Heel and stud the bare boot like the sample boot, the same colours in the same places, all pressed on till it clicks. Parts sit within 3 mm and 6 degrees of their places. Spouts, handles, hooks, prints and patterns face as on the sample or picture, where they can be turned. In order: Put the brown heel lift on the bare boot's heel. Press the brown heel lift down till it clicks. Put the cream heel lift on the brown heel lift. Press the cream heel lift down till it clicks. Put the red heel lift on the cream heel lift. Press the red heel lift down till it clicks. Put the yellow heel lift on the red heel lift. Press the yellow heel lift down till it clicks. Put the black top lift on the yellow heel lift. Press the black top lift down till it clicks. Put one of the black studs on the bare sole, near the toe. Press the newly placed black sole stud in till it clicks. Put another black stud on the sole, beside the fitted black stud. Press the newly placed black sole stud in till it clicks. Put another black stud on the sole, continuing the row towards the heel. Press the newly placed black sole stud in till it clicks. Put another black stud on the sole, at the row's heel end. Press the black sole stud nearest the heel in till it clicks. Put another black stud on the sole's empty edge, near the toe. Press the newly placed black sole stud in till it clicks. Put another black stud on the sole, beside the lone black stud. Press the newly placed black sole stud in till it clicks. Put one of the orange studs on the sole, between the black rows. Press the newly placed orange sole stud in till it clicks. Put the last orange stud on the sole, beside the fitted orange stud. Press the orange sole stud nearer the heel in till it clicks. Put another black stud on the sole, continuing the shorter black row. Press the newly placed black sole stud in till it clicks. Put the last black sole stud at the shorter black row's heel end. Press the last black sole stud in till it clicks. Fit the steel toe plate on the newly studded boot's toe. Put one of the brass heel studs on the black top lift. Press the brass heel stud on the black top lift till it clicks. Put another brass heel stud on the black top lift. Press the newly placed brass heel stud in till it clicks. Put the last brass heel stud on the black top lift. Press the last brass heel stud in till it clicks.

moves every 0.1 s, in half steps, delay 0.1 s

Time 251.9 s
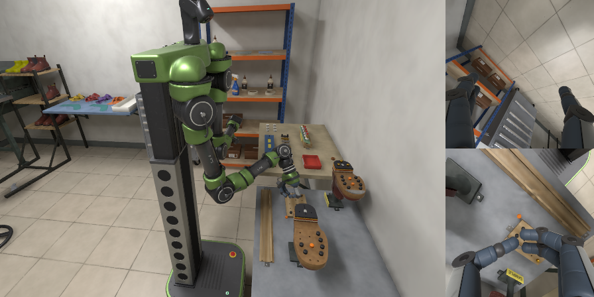C528 R572686474500600500442500581002t500490628i512508630m488509630e488652447 L506698632506588547421533449126t500575645i512426647m488426647e486652534

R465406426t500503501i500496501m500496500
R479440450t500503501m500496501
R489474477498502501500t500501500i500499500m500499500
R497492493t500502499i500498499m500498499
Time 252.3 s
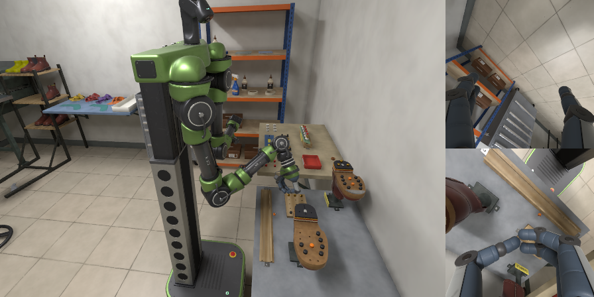C528 R567672463501600501442500582000t500493629i512505631m488506631e486652445 L506698632506588548421533449126t500575645i512426647m488426647e486652534

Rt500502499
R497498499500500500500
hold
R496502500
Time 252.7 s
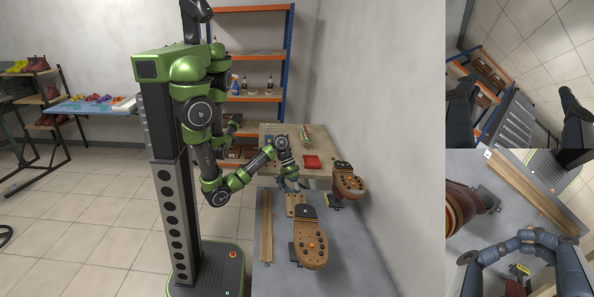C528 R567671463501600500443500582000t500494629i512505630m488505630e486652445 L506698632506588547421533449126t500575645i512426647m488426647e486652534

R493514508503496501500t500497500i500503500m500503500
R489530519504492503500t500492501i500508501m500508501
R481552531504488505500t500489501i500511501m500511501
R476570542504484505500t500491501
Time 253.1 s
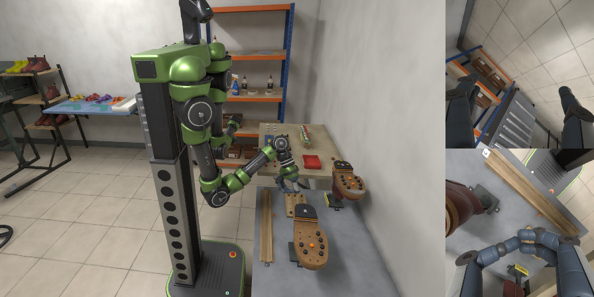C528 R566674465499600501441499580002t500490629i512509630m488509630e484653444 L506698632506588548421533449126t500575645i512426647m488426647e486652534

R470586554507480506500i500506500
R465598561508476507500
R464604564509474509500t500499500
R464606564509476509500
